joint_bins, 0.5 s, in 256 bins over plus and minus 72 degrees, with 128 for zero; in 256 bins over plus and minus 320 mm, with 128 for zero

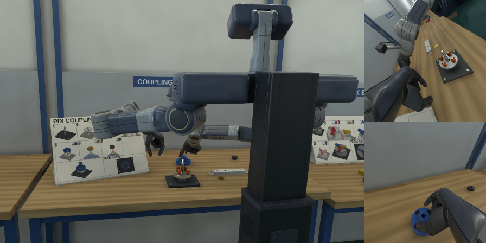R joints -4 63 -74 53 10 -67 124, 686 53 59, 43 38 -82, 70 -71 4, 29, tips 15 16 125, 15 77 126, 6 44 74, -10 41 66, -21 39 59. L joints 50 80 -86 67 113 -75 -69, 541 231 112, 0 0 -100, -15 99 0, 14, tips 15 -26 125, 15 -68 125, 6 -43 74, -10 -40 66, -21 -39 60. Torso joints 602. Base. Camera -819 458 548, 95 -25 -20, -25 -97 3

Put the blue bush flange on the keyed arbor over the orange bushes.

128 125 127 127 126 130 130 52 128 130 128 128 125 128 128 128 128 128 128 128 128 128 128 128 128 128 128 128 128 128 38 128 128 128 128 128 128 128 128 128 128 128 128 128 128 128 128 128 128 128
